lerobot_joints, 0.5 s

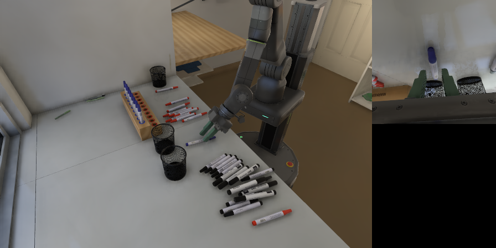R joints -3 39 117 -124 24 -30, 572 -11 851, 60 -31 -74, 46 89 0, 28. Torso joints 397. Base. Camera 1084 435 1503, -51 -56 -65, -71 70 -4
{"j1.pos": -3.2, "j2.pos": 38.8, "j3.pos": 117.1, "j4.pos": -123.7, "j5.pos": 24.0, "j6.pos": -30.2, "grip.pos": 26, "t1.pos": 397.5, "forward.pos": 0.0, "left.pos": 0.0, "turn_left.pos": 0.0}

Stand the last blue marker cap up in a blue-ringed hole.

{"j1.pos": -1.9, "j2.pos": 41.0, "j3.pos": 116.1, "j4.pos": -128.2, "j5.pos": 24.3, "j6.pos": -26.6, "grip.pos": 26, "t1.pos": 397.5, "forward.pos": -0.1, "left.pos": 0.0, "turn_left.pos": 0.0}
